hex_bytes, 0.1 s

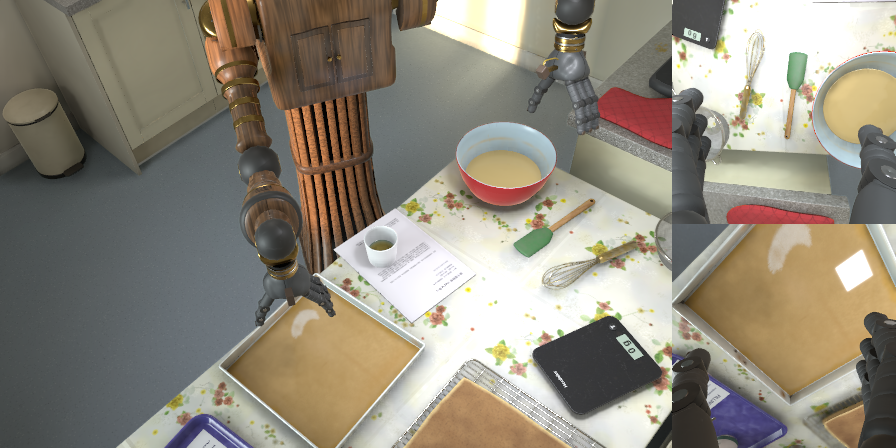R -201 1118 759, 0 100 0, 97 0 23, 126, tips 0 -75 145, 23 74 147, 0 74 147, -23 74 147. L 394 949 1117, -5 95 -31, -60 22 77, 126, tips 0 76 145, 23 -74 147, 0 -74 147, -23 -74 147. Camera 1301, -8 75 66, 99 10 0

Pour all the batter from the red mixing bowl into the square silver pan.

8087F787D8008008000008008008008008008008008008008008008007E582087F800800800000800800800800800800800800800800800800
